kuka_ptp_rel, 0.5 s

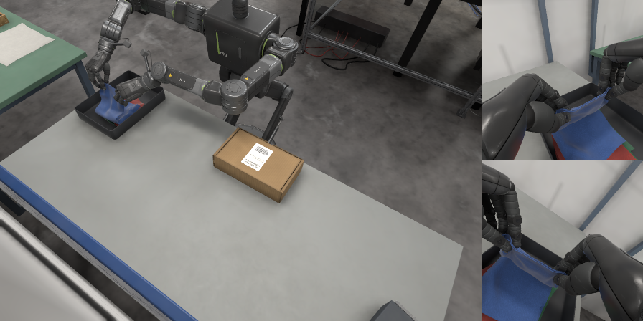R joints 122 83 -113 116 68 -43 42, 512 -358 976, 26 15 -95, 96 4 27, 0, tips 15 39 125, 22 50 126, 2 48 126, -13 47 122, -28 49 109. L joints 95 0 -91 86 37 -47 102, 513 -256 976, 7 -61 -79, -93 24 -27, 0, tips 14 -42 124, 20 -55 126, 3 -51 125, -12 -47 122, -28 -49 110. Torso joints 231. Base. Camera 1081 671 1883, -51 -31 -80, -55 83 3

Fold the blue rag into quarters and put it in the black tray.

R: PTP_REL {A1 -1.75, A2 3.49, A3 -0.51, A4 3.85, A5 -4.82, A6 1.68, A7 2.39}
L: PTP_REL {A1 -2.66, A2 0.62, A3 -0.43, A4 3.84, A5 -5.98, A6 -1.98, A7 3.15}
